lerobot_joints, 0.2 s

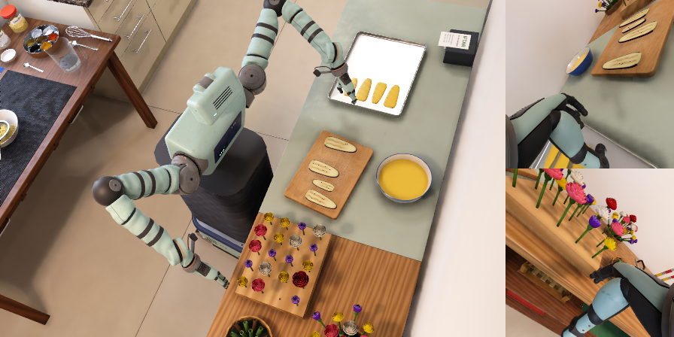R joints 43 147 -67 136 -59 10 173, 338 -451 58, -5 0 -100, 100 0 -5, 81, tips 13 -10 103, 18 89 104, 3 90 105. L joints 87 126 -87 128 116 -38 3, 414 407 64, 0 1 -100, -92 38 0, 35, tips 12 -6 94, 12 -72 95, 5 -36 62. Torso joints 152. Base. Camera 962 -657 1672, -39 33 -86, 84 51 -18
{"right_j1.pos": 42.8, "right_j2.pos": 146.9, "right_j3.pos": -67.4, "right_j4.pos": 136.4, "right_j5.pos": -58.5, "right_j6.pos": 9.9, "right_j7.pos": 172.6, "right_grip.pos": 100, "right_thumb_x.pos": 12.6, "right_thumb_y.pos": -10.3, "right_thumb_z.pos": 103.3, "right_index_x.pos": 17.8, "right_index_y.pos": 89.0, "right_index_z.pos": 104.3, "right_middle_x.pos": 3.4, "right_middle_y.pos": 89.6, "right_middle_z.pos": 105.3, "left_j1.pos": 86.5, "left_j2.pos": 126.1, "left_j3.pos": -87.3, "left_j4.pos": 127.6, "left_j5.pos": 116.0, "left_j6.pos": -38.4, "left_j7.pos": 3.3, "left_grip.pos": 44, "left_thumb_x.pos": 12.3, "left_thumb_y.pos": -6.4, "left_thumb_z.pos": 94.0, "left_index_x.pos": 12.5, "left_index_y.pos": -72.4, "left_index_z.pos": 94.7, "left_middle_x.pos": 5.3, "left_middle_y.pos": -36.3, "left_middle_z.pos": 62.1, "t1.pos": 152.1, "forward.pos": 0.0, "left.pos": 0.0, "turn_left.pos": 0.0}

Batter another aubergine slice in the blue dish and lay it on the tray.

{"right_j1.pos": 42.8, "right_j2.pos": 146.8, "right_j3.pos": -67.4, "right_j4.pos": 136.4, "right_j5.pos": -58.5, "right_j6.pos": 9.9, "right_j7.pos": 172.6, "right_grip.pos": 100, "right_thumb_x.pos": 12.6, "right_thumb_y.pos": -10.3, "right_thumb_z.pos": 103.3, "right_index_x.pos": 17.8, "right_index_y.pos": 89.0, "right_index_z.pos": 104.3, "right_middle_x.pos": 3.4, "right_middle_y.pos": 89.6, "right_middle_z.pos": 105.3, "left_j1.pos": 88.4, "left_j2.pos": 122.2, "left_j3.pos": -87.0, "left_j4.pos": 126.8, "left_j5.pos": 122.0, "left_j6.pos": -40.7, "left_j7.pos": -4.9, "left_grip.pos": 44, "left_thumb_x.pos": 12.4, "left_thumb_y.pos": -6.4, "left_thumb_z.pos": 94.0, "left_index_x.pos": 12.6, "left_index_y.pos": -72.1, "left_index_z.pos": 94.7, "left_middle_x.pos": 5.3, "left_middle_y.pos": -36.4, "left_middle_z.pos": 62.2, "t1.pos": 152.1, "forward.pos": 0.0, "left.pos": 0.0, "turn_left.pos": 0.0}
